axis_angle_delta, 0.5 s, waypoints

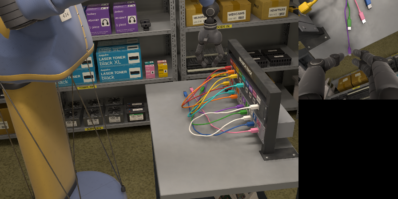R 718 252 102, -1 4 -100, -98 21 2, 22, tips 0 -23 176, 15 22 178, -15 22 178. Base. Camera 882 -1336 802, -25 83 -49, 96 25 -7

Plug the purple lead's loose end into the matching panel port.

position: -0.5 0.3 -8.1; rotation: -0.03 -0.09 1.00 9.3; gripper: 2.2; thumb: 0.0 0.0 0.0; index: 0.0 0.0 0.0; middle: 0.0 0.1 0.0
